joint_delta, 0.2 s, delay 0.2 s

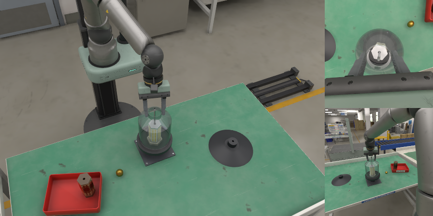R joints 22 24 39 100 -31 48 -135, 599 49 245, 30 -8 -95, -26 -96 0, 53. Torso joints 467. Camera 1243 -228 1087, -59 28 -76, 41 91 2

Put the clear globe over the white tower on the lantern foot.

R496505495508492489508462
